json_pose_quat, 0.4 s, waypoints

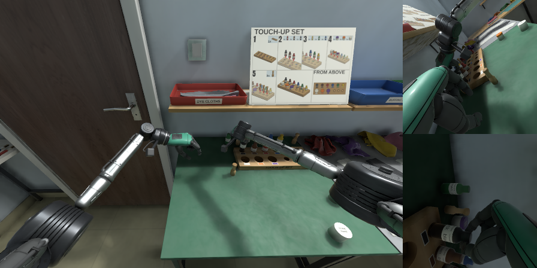R 715 -229 851, 24 -64 -73, 93 36 -1, 5, tips 16 32 124, 17 59 125, 7 45 63, -10 43 56, -22 42 51. L 582 35 868, 5 -43 -90, -11 89 -43, 21, tips 15 -22 124, 15 -71 125, 6 -44 75, -10 -40 66, -22 -39 59. Base. Head 0 28. Camera 154 0 1297, 81 0 -59, 0 -100 0
{"right": {"position": [0.715, -0.229, 0.851], "rotation": [0.299, 0.525, 0.769, -0.210], "gripper": 0.005, "thumb": [0.016, 0.032, 0.124], "index": [0.017, 0.059, 0.125], "middle": [0.007, 0.045, 0.063], "ring": [-0.010, 0.043, 0.056], "little": [-0.022, 0.042, 0.051]}, "left": {"position": [0.582, 0.035, 0.868], "rotation": [0.012, -0.061, 0.973, -0.221], "gripper": 0.021, "thumb": [0.015, -0.022, 0.124], "index": [0.015, -0.071, 0.125], "middle": [0.006, -0.044, 0.075], "ring": [-0.010, -0.040, 0.066], "little": [-0.022, -0.039, 0.059]}, "base": [0.000, 0.000, 0.000], "head": [0.002, 0.490]}

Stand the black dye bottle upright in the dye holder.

{"right": {"position": [0.715, -0.230, 0.841], "gripper": 0.000, "thumb": [0.018, 0.050, 0.118], "index": [0.018, 0.044, 0.119], "middle": [0.007, 0.045, 0.062], "ring": [-0.010, 0.044, 0.055], "little": [-0.021, 0.041, 0.052]}, "left": {"rotation": [0.012, -0.062, 0.973, -0.222], "thumb": [0.015, -0.023, 0.124]}}
